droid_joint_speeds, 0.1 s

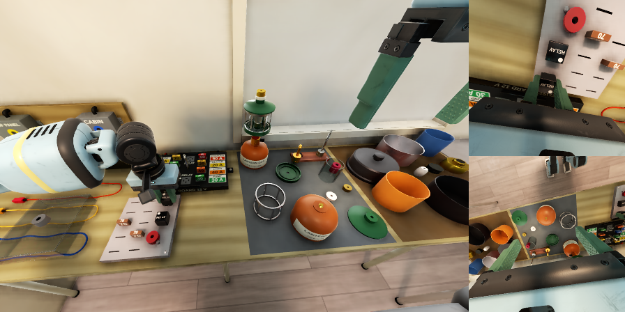R joints 8 135 60 110 -41 97 -124, 365 -231 362, 0 0 -100, 0 100 0, 110. L joints 120 41 -95 109 89 -85 68, 483 172 43, 0 -1 -100, 1 100 -1, 28. Torso joints 367. Base. Camera 211 -7 453, 73 -6 -68, -8 -100 0

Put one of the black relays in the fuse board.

[-0.01, -0.01, -0.01, 0.00, -0.01, 0.00, -0.01, 0.00, 0.40, -0.28, -0.03, -0.33, 0.39, -0.12, -0.06, 1.00, 0.002, 0.000, 0.000, 0.00]
